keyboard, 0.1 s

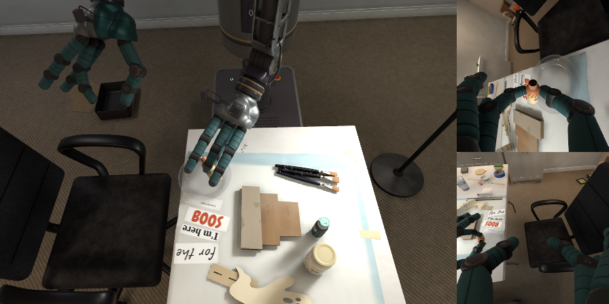R -366 535 538, -11 67 -73, -99 1 15, 70, tips 0 -51 232, 37 164 206, 0 48 235, -37 161 210. L -100 725 418, -50 57 -65, 4 77 64, 26, tips 0 29 231, 37 -124 232, 0 -25 233, -37 -124 232. Camera 808, -5 84 53, 100 6 0

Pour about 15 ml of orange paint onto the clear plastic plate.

L> a1 f1 s1 k1 e1 l1 x15
